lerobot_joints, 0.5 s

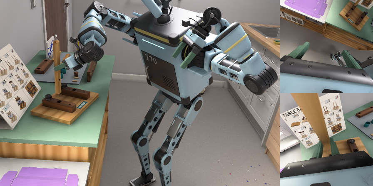R joints 139 0 -124 76 -105 100 125, 624 -133 249, 46 -71 -53, -84 -54 0, 23. L joints 104 82 -23 135 119 -102 30, 309 320 385, 43 -26 -86, -51 -86 0, 110. Torso joints 428. Base. Camera 1147 1027 765, -60 -66 -45, -77 64 8
{"right_j1.pos": 138.6, "right_j2.pos": -0.1, "right_j3.pos": -123.5, "right_j4.pos": 75.8, "right_j5.pos": -104.7, "right_j6.pos": 99.6, "right_j7.pos": 124.7, "right_grip.pos": 21, "left_j1.pos": 104.5, "left_j2.pos": 82.4, "left_j3.pos": -22.6, "left_j4.pos": 135.1, "left_j5.pos": 118.6, "left_j6.pos": -102.5, "left_j7.pos": 30.1, "left_grip.pos": 100, "t1.pos": 427.6, "forward.pos": 0.0, "left.pos": 0.0, "turn_left.pos": 0.0}

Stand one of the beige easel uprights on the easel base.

{"right_j1.pos": 135.5, "right_j2.pos": -0.4, "right_j3.pos": -124.5, "right_j4.pos": 75.8, "right_j5.pos": -106.0, "right_j6.pos": 98.5, "right_j7.pos": 127.0, "right_grip.pos": 0, "left_j1.pos": 104.4, "left_j2.pos": 82.5, "left_j3.pos": -22.6, "left_j4.pos": 135.1, "left_j5.pos": 118.7, "left_j6.pos": -102.4, "left_j7.pos": 30.0, "left_grip.pos": 100, "t1.pos": 427.6, "forward.pos": 0.0, "left.pos": 0.0, "turn_left.pos": 0.0}
